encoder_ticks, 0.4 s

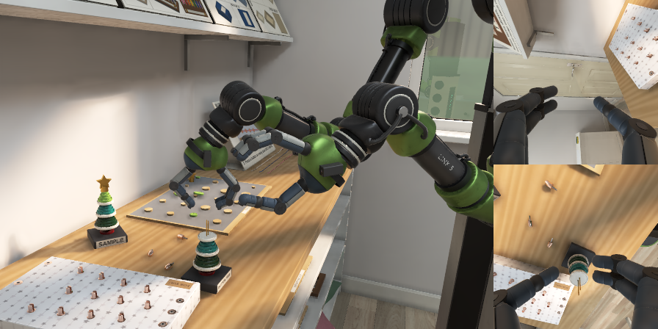R joints -34 26 88 -16 -77 -157, 589 86 943, 1 0 -100, -99 -16 -1, 42, tips 0 -30 130, 12 29 130, -12 29 130. L joints 15 -16 144 0 -85 0, 507 338 1092, 96 26 -13, -13 -3 -99, 53, tips 0 35 145, 12 -35 146, -12 -35 146. Torso joints 641. Base. Camera 512 907 1265, -1 -96 -26, -100 0 4
1661,2342,3050,1863,1175,266,42,0,-30,130,12,29,130,-12,29,130,2223,1869,3683,2050,1078,2045,53,0,35,145,12,-35,146,-12,-35,146,641,0,0,2048

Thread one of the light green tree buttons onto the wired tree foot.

1782,2271,3107,1844,1179,300,41,0,-30,130,12,29,130,-12,28,130,2223,1869,3683,2050,1077,2045,53,0,36,145,12,-34,146,-12,-34,146,641,0,0,2048
